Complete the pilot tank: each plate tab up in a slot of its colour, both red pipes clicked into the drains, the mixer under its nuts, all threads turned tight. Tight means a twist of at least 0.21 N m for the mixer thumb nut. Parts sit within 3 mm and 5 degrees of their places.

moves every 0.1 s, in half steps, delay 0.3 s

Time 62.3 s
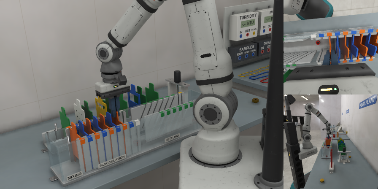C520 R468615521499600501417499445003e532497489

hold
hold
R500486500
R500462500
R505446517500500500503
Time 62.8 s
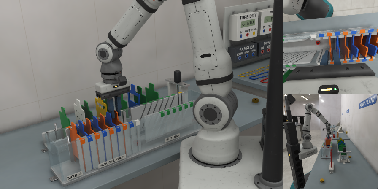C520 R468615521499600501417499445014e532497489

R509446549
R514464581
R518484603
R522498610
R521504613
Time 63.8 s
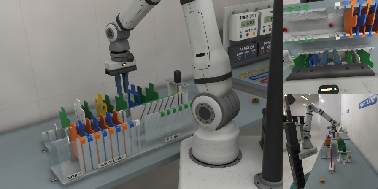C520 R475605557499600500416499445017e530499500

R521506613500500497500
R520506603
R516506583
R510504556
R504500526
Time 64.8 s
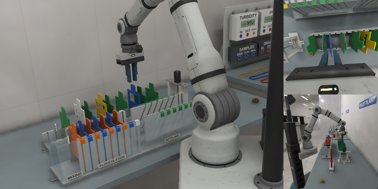C520 R482606592500600500416500445017e524507521

R501546499
R500540500
R499526499
R500510500
hold
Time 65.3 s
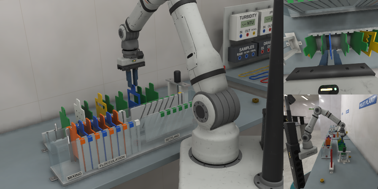C520 R482614592499600501416500445017e523508523

R500500500500500500483
R500500500
hold
hold
hold
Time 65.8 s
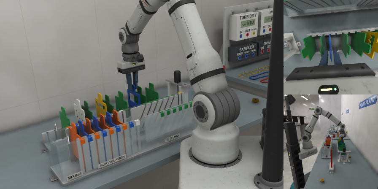C520 R482616592499600501416500445010e522508524

hold
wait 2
R500470500
R500438500
R500404500
R501390499
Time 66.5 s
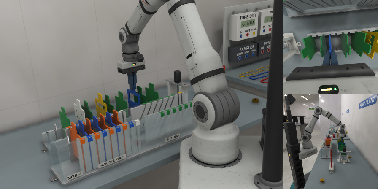C520 R482614592499600501416500445003e523508523

R500380500
R500380497
R499384490
R497392476
R494422443
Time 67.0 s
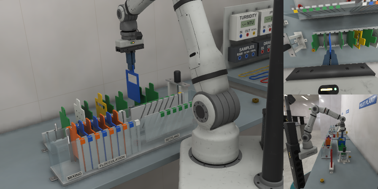C520 R482587592499600501416500445003e528503514

R489456410
R486484389
R485496382
R486502383497500500500
R485504382
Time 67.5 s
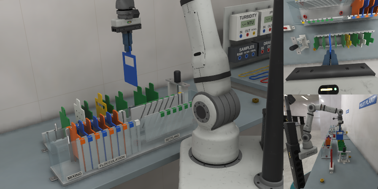C520 R480570575499600502416500445003e534498500

R485504382
R485504382
R486504383497500500500
R486504386
R486504402
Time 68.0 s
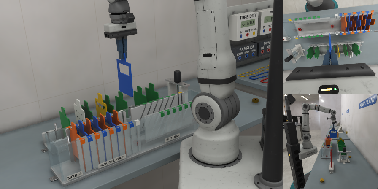C520 R476571546499600501416500445003e544496485

R490502423
R494502457
R497500484499500499500
hold
hold
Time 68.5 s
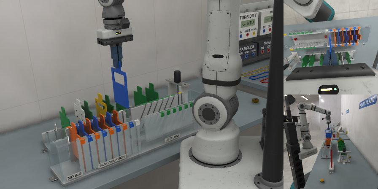C520 R474572524499600501416500445003e553496479

hold
R501532499501498501500
R503560497
R503562497501500501500
R501540499
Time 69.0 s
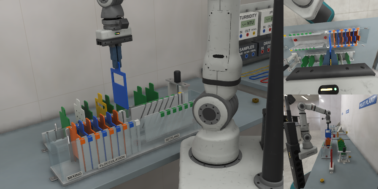C520 R474574524500600500417500445003e552496479

R500530500
R500532500
R499550501
R500570500
R501590501
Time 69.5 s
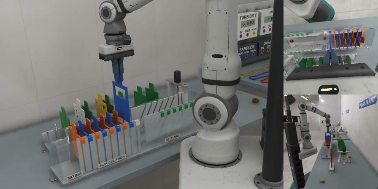C520 R474585524499600501417500445003e550496480

R499596501
R500592500
R500580500
R501556501
R501534501
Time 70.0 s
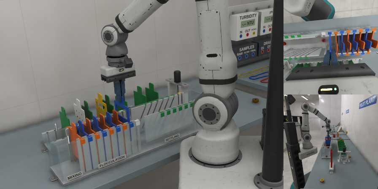C520 R473607524499600501417500445003e540496486

R500514500
hold
hold
R500504500500500500511
hold
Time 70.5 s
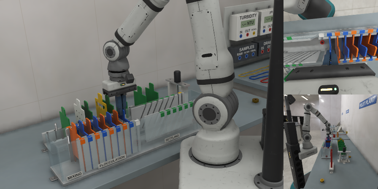C520 R473615524499600501417499445003e535497489

hold
hold
R500494500
R500474500
R497452503
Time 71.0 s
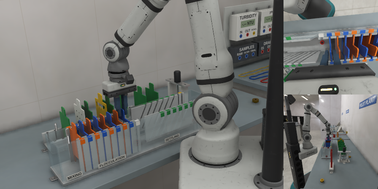C520 R473616524499600501417499445014e535497489

R478444517
R453452535500500500503
R428476552499500499500
R418494558
R415504561
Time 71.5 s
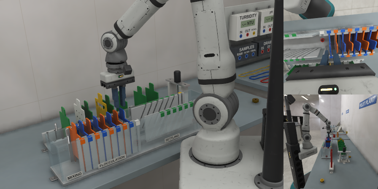C520 R469606527499600501417499445014e537496488

R415506561
R415506561500500500500
R415506561
R413506562
R416506560
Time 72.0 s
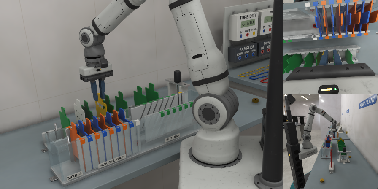C520 R448605542500600500417500445017e517502500

R431504549500500500500
R449504536
R472500520
hold
hold
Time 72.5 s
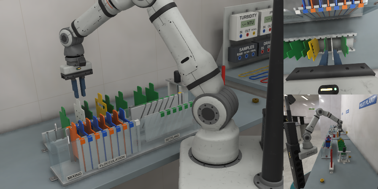C520 R430607556500600500417500445017e502512510

hold
hold
R500518500
R500536503501500501500
R500546503
R499540501
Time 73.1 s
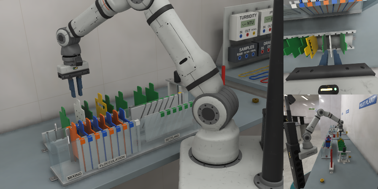C520 R428607557500600500417500445017e500513511

R501526499
hold
hold
R500498500501500501483
hold
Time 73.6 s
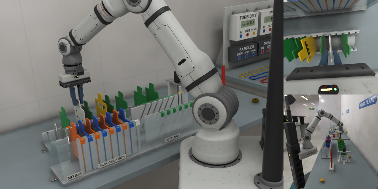C520 R428616557500600500417500445017e498515513

hold
hold
hold
hold
R500468500
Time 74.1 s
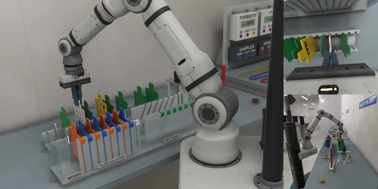C520 R428616557499600501417500445003e498514512

R500436500
R500402500
R501388499
R500380500
R501378499
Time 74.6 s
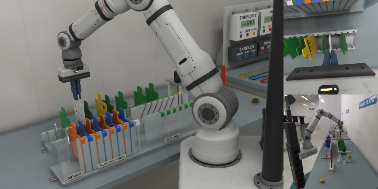C520 R428605557499600501417500445003e502512510

R510382493
R525392486
R555424469
R583460454499500499500
R602486443
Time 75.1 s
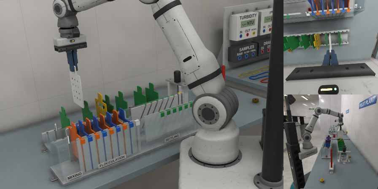C520 R431575555499600501416500445003e509506506

R605496440
R605504440
R605506440
R605504440
R603502441
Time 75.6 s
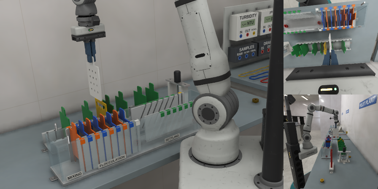C520 R454571542499600501416500445003e531497492

R587502450499500499500
R567502464
R536502481
R515502492499500499500
hold
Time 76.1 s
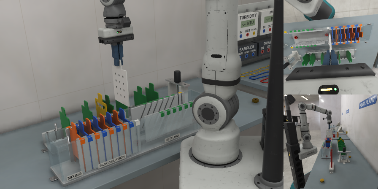C520 R477572529499600501416500445003e553496478

hold
hold
R501530499
R502558496501500501500
R502560496
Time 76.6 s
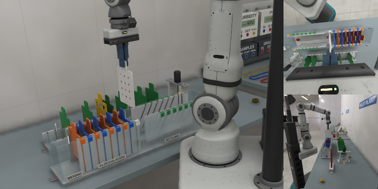C520 R479572528500600500416500445003e554496477

R501540499
R501528501
R500532500
R500548500
R500570500
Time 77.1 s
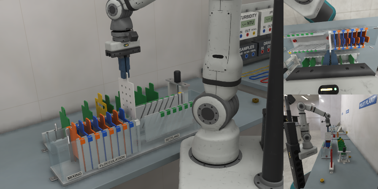C520 R479584527499600500417500445003e553496478

R500590500
R500598500
R500592500
R500580500
R500556500
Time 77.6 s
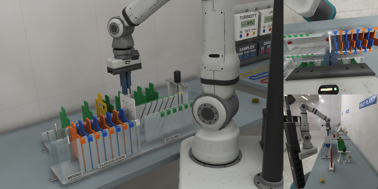C520 R479602527499600500417500445003e545496483

R501534501
R501514501
hold
hold
R500504500501500499511
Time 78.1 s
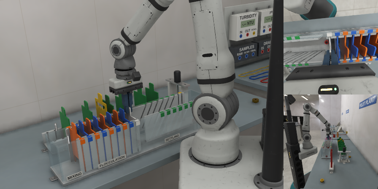C520 R479615528499600500417499445003e538496488

hold
hold
hold
R501494499
R500472500
R496452501
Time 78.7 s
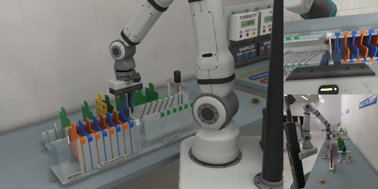C520 R479616528499600501416500445014e538496488

R471444510
R444452519500500500503
R417474527
R404494531
R397504532
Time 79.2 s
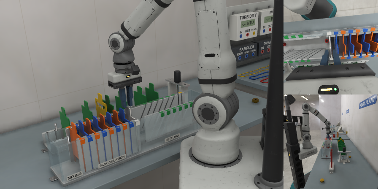C520 R476606529499600501416500445014e539496487

R397506532497500500500
R398504530
R399504532
R398504533
R398506533
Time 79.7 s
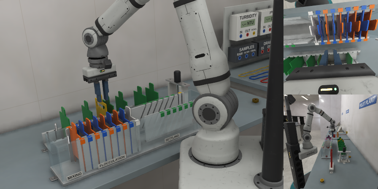C520 R451605536500600500416500445017e519501498

R398506533
R401506531
R418504526500498500500
R440502520
R467500511
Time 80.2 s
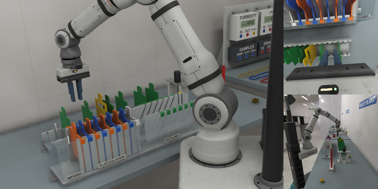C520 R426606545500600500416500445017e499512506

hold
hold
hold
hold
R501526501501502501500
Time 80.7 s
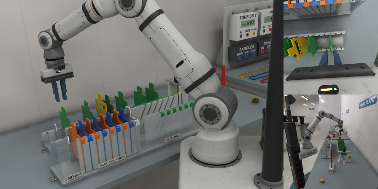C520 R415606548501600500417500444017e492517509

R501552501
R500568500501500501500
R500560500501500501500
R500536500
hold
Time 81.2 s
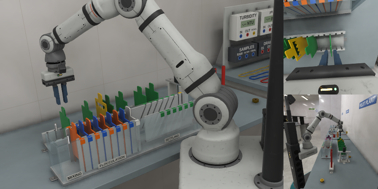C520 R415613548500600500416500445017e491519510

hold
R500498500500500500483
hold
hold
hold
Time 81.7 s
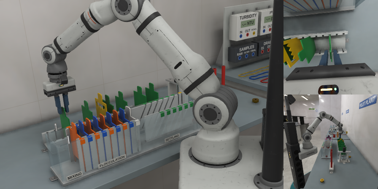C520 R415619548499600501416500445017e489520510

hold
hold
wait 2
R501470499
R501436499
R500400500
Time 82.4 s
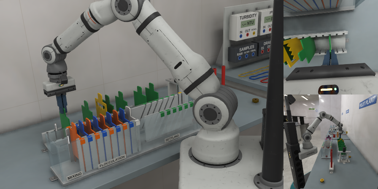C520 R415619548499600501416500445003e489520511

R500386500
R500380500
R504380499
R513382499499500501500
R531392502497500503500
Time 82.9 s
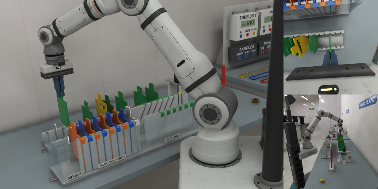C520 R415597548499600501416500445003e495514507

R563424505495500507500
R596458507494500511500
R614486507491500514500
R619496509491500514500
R619504509489500512500
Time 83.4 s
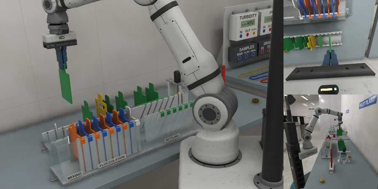C520 R427575549494600498417494445003e510506504

R619504509489500512500
R619504509489500512500
R617504507491500514500
R616506508491500514500
R617506507491500514500
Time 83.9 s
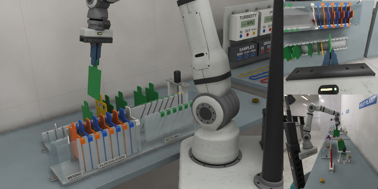C520 R457575551482598489418479446003e533498495

R619508509491500511500
R617508507491500511500
R616508508489500512500
R616508508489500512500
R619510509489500512500
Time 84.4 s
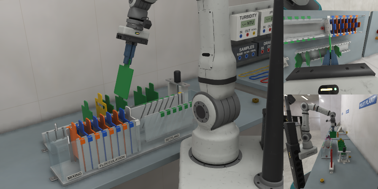C520 R486577552470594482422465448003e546496485

R616510508491500511500
R599510508491500511500
R576508507494498508500
R544506504
hold
